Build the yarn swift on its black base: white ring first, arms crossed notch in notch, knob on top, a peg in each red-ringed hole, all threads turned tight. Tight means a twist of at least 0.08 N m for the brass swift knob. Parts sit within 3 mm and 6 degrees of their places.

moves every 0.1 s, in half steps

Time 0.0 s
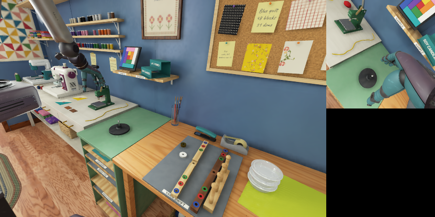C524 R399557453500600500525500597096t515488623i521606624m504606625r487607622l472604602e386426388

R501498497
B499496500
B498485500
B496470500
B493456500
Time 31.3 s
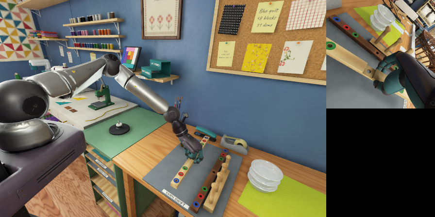C524 R536622385500600500584500446022t515529624i524566625m506566625r490543556l478542551e440521417

R438490542500492500500
R409486562501490497500
R388486575501488497500
R378484583502486499500
R377484585502486499500
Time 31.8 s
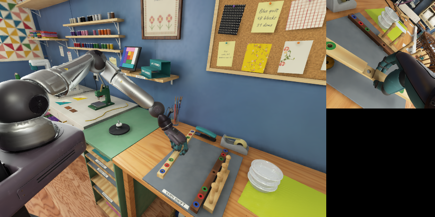C524 R520620396501600500587499451022t515529624i524566625m506566625r490543556l478542551e421517422

R377484585502486499500
R377484585502486499500e349508497
R375484586502486499500e350512487
R377484585500486500500
R375484586500486500500
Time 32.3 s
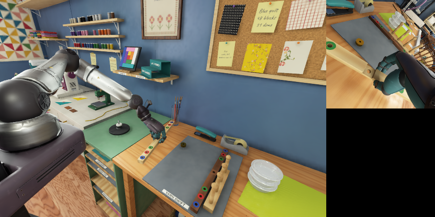C524 R492617417502600501592499462022t515529624i524566625m506566625r490543556l478542551e390518420

R377482585500486500500
R377484585502486499500
R377484585502484499500
R377484585502484499500
R377482587502486499500e408518446
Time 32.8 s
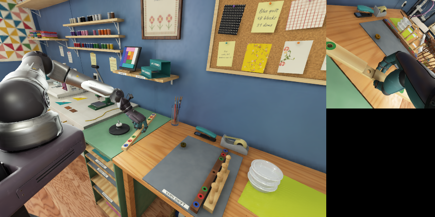C524 R468614433503600502596498471022t515529624i524566625m506566625r490543556l478542551e364520411

R377484585502486499500e417522446
R379484585502486499500e428520448
R379486585503486501500e443518456
R382486583503486501500
R387490578503486501500
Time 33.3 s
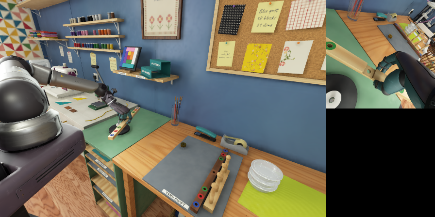C524 R439610454503600503598498482022t515529624i524566625m506566625r490543556l478542551e349524400

R404500566502488499500
R426510550
R454516532500494500500
R476512516
hold
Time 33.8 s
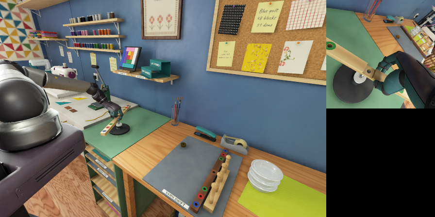C524 R424612464503600504599497488022t515529624i524566625m506566625r490543556l478542551e346528397

hold
hold
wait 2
R503496497
R505496496
hold
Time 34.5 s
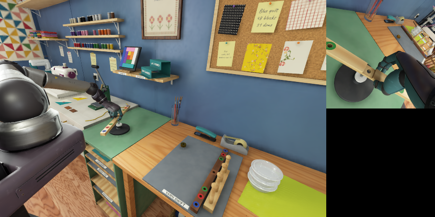C524 R424612465503600504599498488022t515529624i524566625m506566625r490543556l478542551e346528397

hold
hold
R501508502503500501500
R499516504
R499522503
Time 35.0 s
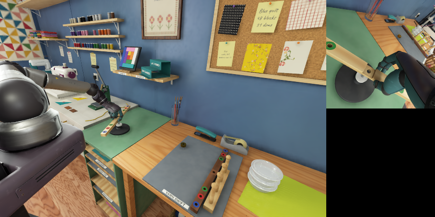C524 R424614465502600504599498488022t515529624i524566625m506566625r490543556l478542551e346528398

R500520500
R501520497
R501520497
R502520499
R502518499
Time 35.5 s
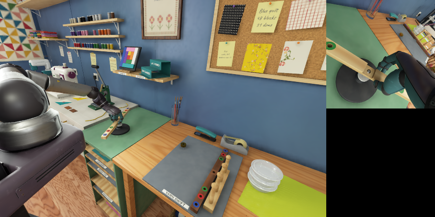C524 R424619465502600505599498488022t515529624i524566625m506566625r490543556l478542551e347531398

hold
R501504497
hold
hold
R501506497e497514499
R501512497
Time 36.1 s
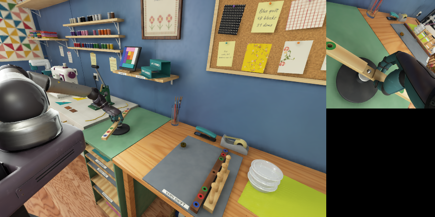C524 R424620465502600505599498488022t515529624i524566625m506566625r490543556l478542551e347533399

R501518497
R501518497t502525491i498486495m500487495
R501514497t501509498i499495499m500495499
Rt500499500i500501500m500501500
Rt500497500i500503500m499503500
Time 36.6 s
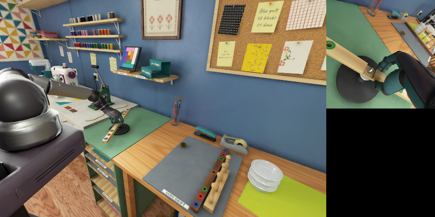C524 R424624465502600505599498488025t515527624i523567626m507567625r490543556l478542551e347535399

Rt500496500i500505500m500505500
Rt500492500i500508500m500508500r500498504l500500503
Ri500505500m500505500r500499504l500499503
Rt500497500i500502500m500502500r500498507l501498506
R501494497l500499503
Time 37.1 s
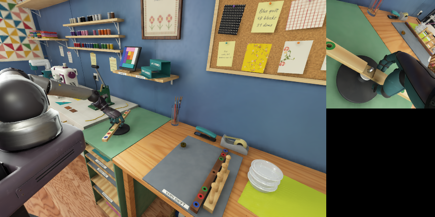C524 R424624465502600505599498488040t515519624i524574625m506574625r490541561l478540555e347536399

R501474497r500501503l500500503
R501452497r500500502l500500502
R502446499497500503500r500500502
R507452496495502504500t500499500
R525466487493502504500r500499501l501500501
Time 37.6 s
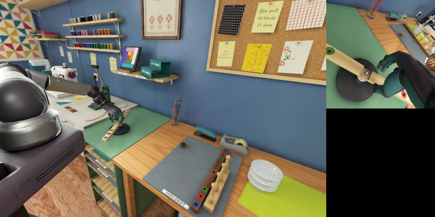C524 R424616465501600503599499488039t515520624i524574626m506574625r490541565l478540558e347530399

R549478477495504504500
R582486460496508501500l500499501
R609492447498512501500e541488535
R629496438498514501500e552492542
R638496433498514501500e564490548
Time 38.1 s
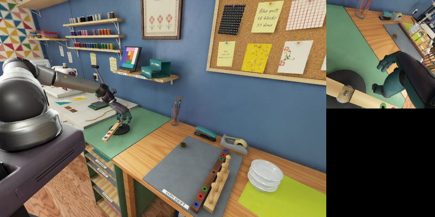C524 R441613457500600500598500482040t515519624i524574626m506574625r490540566l478539560e354526404

R643498429500514500500e573486549
R643498429500514500500e582486551
R645498429500514500500e590490550
R645498429500514500500
R645498429502516499500
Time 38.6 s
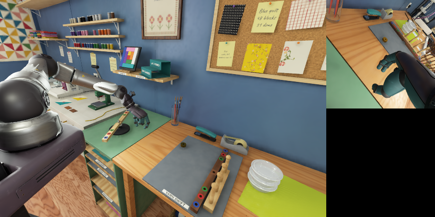C524 R471613443499600500596501472040t515519624i524574626m506574625r490540566l478539560e372523415

R643498429502516499500
R643498429499514498500
R643498429499514498500e621506529
R643498429499514498500e625506522
R643498429500514500500e627512515
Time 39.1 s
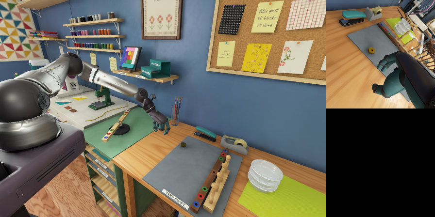C524 R498613430500600500593500463040t515519624i524574626m506574625r490540566l478539560e397521422

R644500427500514500500
R644498427502514499500
R643498429502516499500
R643498429502516499500
R643498429499514498500
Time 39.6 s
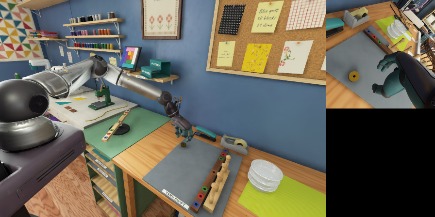C524 R532613414499600500588501452040t515519624i524574626m506574625r490540566l478539560e426524422

R643498429499514498500e631538463
R641498430499514498500e628542453
R639502430502514499500e630548442
R630506434502514499500e623546434
R615514441500512500500
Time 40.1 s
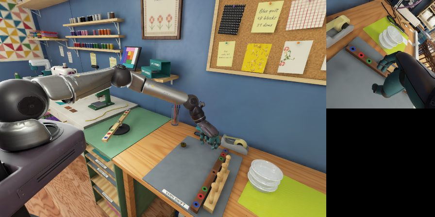C524 R559613402499600500583501444040t515519624i524574626m506574625r490540566l478539560e454533411

R588526454499510498500
R559536468
R530530482
hold
hold
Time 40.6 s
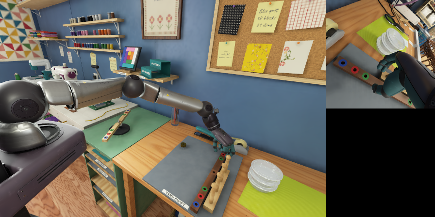C524 R575619394499600500580500439040t515519624i524574626m506574625r490540566l478539560e467540402

hold
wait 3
R496498499
hold
hold
hold
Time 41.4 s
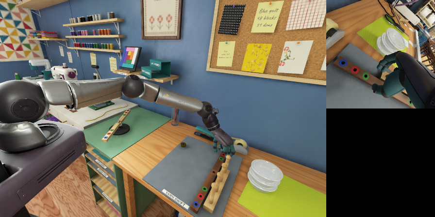C524 R575619394500600500580500439040t515519624i524574626m506574625r490540566l478539560e466540402

R499516503
R499538503
R499556503
R498562501
R498554501
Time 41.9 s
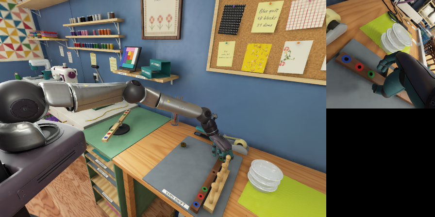C524 R575629395500600500580500439040t515519624i524574626m506574625r490540566l478539560e468546400

R497542499
R497526499
hold
hold
R497498499t500505500i500495500m500495500
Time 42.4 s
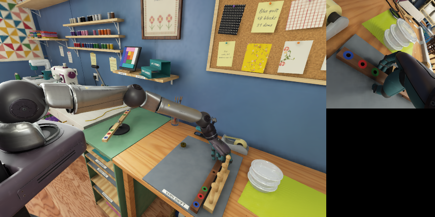C524 R575633395500600500580500439040t515519624i524574626m506574625r490540566l478539560e469550399

hold
Rt500505500i500494500m500495500
Rt500504500i500494500m500495500
Rt500504500i500494500m500495500
Rt500504500i500494500m500494500
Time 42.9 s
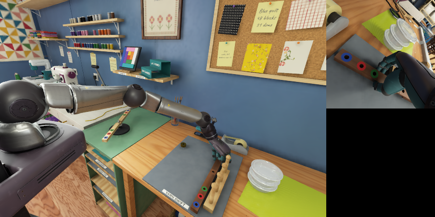C524 R575633395500600500580500439026t515525625i524565626m506566626r490540566l478539560e469550399

Rt500505499i500496499m500497499
Rt501519494i499491496m499492496r500501498l501501498
Rt503532488i498486494m499487493r500500497
Rt504535486i497483494m499485493r500500497l501501497
R496496499i497482494m499484493r500500497
R486496509r500500497l500500498
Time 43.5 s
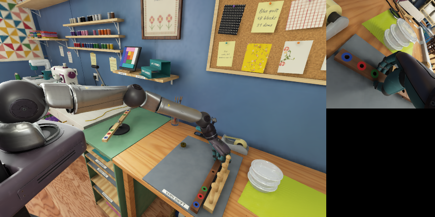C524 R575633395500600500580500439022t515528624i523564625m506565625r490540562l479540556e468550399

R473496520m500484493r500500497l500500498
R463496527r500500497l500500498
R457496529
R457496529r500501497l500501498e462500532
R462496525
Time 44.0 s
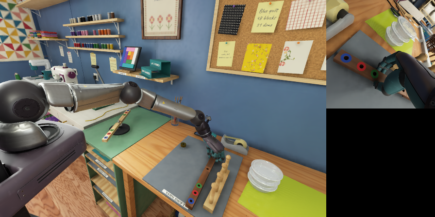C524 R569633399500600500580500440022t514528624i524564625m506565625r490540559l479540554e462548405

R474496517
Rr499501499l500501498
R494498502
hold
R497498499r500502499
hold
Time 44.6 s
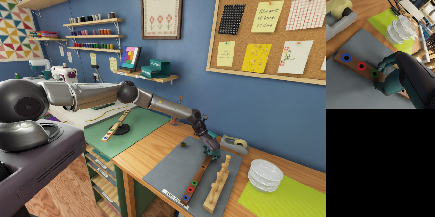C524 R565633402500600500580500440022t514528624i524564625m506565625r490543556l478542551e459548407

Rt502518495i499491498m499491497r500501500
Rt499500500i500499500m500499500r500499500
Rt500498500i500502500m500502500
Rt500497500i500504500m500504500r500499500
Rt501493500i500509500m500509500r500499502l500499501
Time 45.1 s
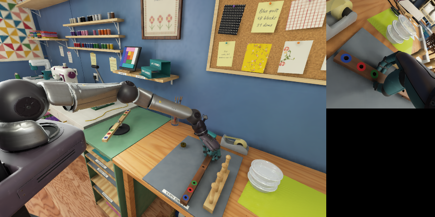C524 R565633402500600500580500439029t514524624i524568626m506569625r490542556l478542551e459548407

Rt501493500r500499504l501497503
Rt501496500m500504500l500499504
Rr500499506l500499503
Rl500501504
Rr500500504l501499504
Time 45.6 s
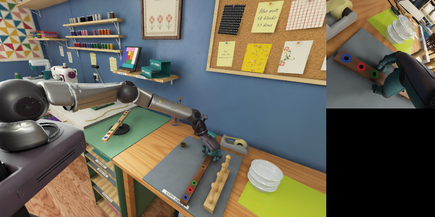C524 R565633402500600500580500439041t515519624i524574626m506575626r490540564l478540557e459548407

R497484497t500501500r500500502l501499504
R494462494r500500502
R479446473
R454448439500498500500
R430456410500496500500
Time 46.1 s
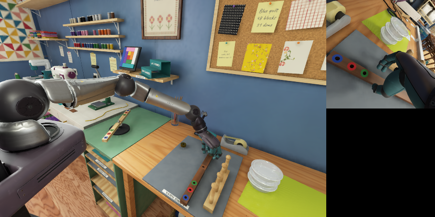C524 R561625396500600500580500440040t515519624i524574626m506575626r490540566l479539560e456541410

R417464391500494500500
R419470396e469410515
R431480413498496501500e479430507
R451488441e488454502
R472494465e496474499
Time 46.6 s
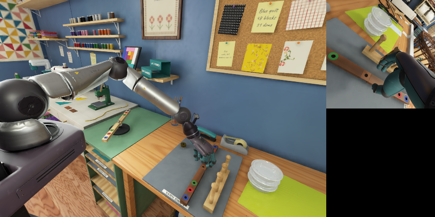C524 R547621379500600500582500443040t515519624i524574626m506574626r490540566l479539560e450524413

Re501488497
hold
hold
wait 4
R501498497
hold
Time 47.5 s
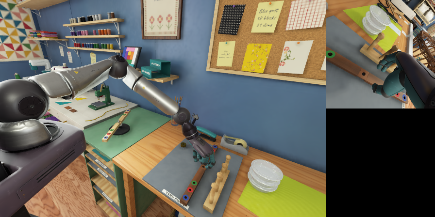C524 R546620377500600500582500443040t515519624i524574626m506574626r490540566l479539560e450522413

hold
hold
hold
R497518499
R497538499
R495554497e510538499
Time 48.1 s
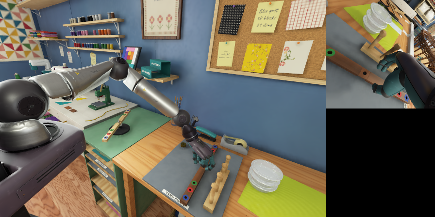C524 R546624377500600500582500442040t515519624i524574626m506574626r490540566l479539560e451524413

R497556499e508542499
R497550499502500499500e506542500
R497540499
R497524499
hold
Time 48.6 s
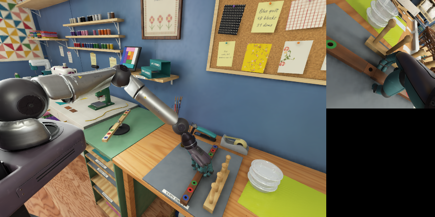C524 R546633377500600500582500443040t515519624i524574626m506574626r490540566l479539560e452531413

R499502498
Rt500505500i500494500m500494500
hold
Rt500505500i500494500m500494500
Rt500504500i500493500m500494500
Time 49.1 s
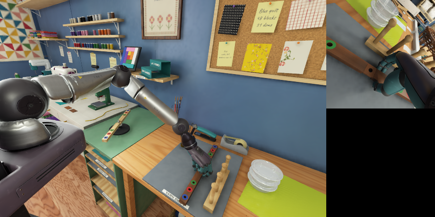C524 R546633377500600500582500443028t515525624i524568626m506568626r490540566l479539560e452532413

Rt500504500i500493500m500494500
Rt500501500i500498499m500494499
Rt500507498i499495498m500497498
Rt501522494i498490497m500492496r500500497l500501498
Rt503534487i497484495m499486493l501500497
Rt504535486i497482494m499485493r500500497l501500497
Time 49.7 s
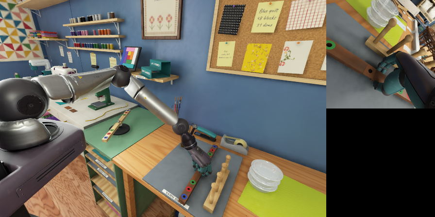C524 R546634377500600500582500443023t515527624i524564625m506565625r490540564l479539558e452532413

R497496499i498481494m499483493r500500497l501500497
R497488499i498481493r500500497
R499476498r500500497l500500498
R499462498m499483492r500500497l500500498
R500452500
